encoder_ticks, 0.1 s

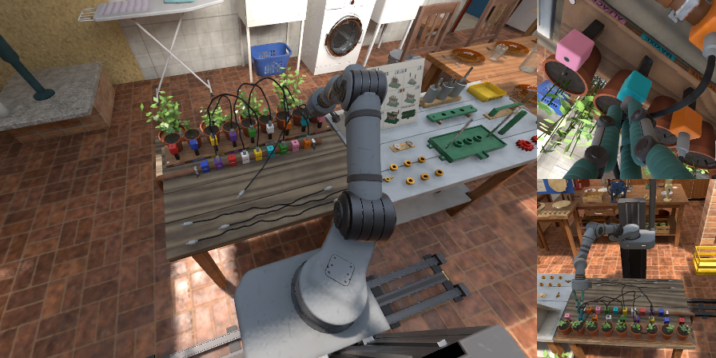R joints 48 -28 54 76 36 21 -138, 773 -271 126, 61 0 -79, -77 22 -60, 10. Torso joints 765. Base. Head -17 54. Camera 9 147 789, 56 -17 -81, -29 -96 0
2595,1726,2664,2911,2456,2290,473,10,765,0,0,2048,1855,2662

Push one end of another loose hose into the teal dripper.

2586,1738,2658,2913,2440,2299,483,27,765,0,0,2048,1856,2662
